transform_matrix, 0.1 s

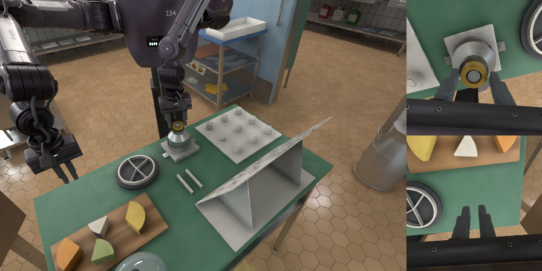R 546 -322 1010, 1 0 -100, 39 -92 1, 13. L 334 13 974, 0 0 -100, 6 -100 0, 49. Base. Camera 1006 -48 1505, -73 18 -67, 24 97 0
right matrix: 0.923 0.386 0.008 0.546 0.386 -0.923 -0.004 -0.322 0.006 0.007 -1.000 1.010; gripper: 0.013
left matrix: 0.998 0.056 -0.002 0.334 0.056 -0.998 0.002 0.013 -0.001 -0.002 -1.000 0.974; gripper: 0.049
base: 0.000 0.000 0.000

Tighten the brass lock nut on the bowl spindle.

right matrix: 0.922 0.386 0.008 0.546 0.386 -0.922 -0.004 -0.321 0.006 0.007 -1.000 1.010
left matrix: 0.893 0.450 -0.001 0.334 0.450 -0.893 0.000 0.013 -0.001 0.000 -1.000 0.973
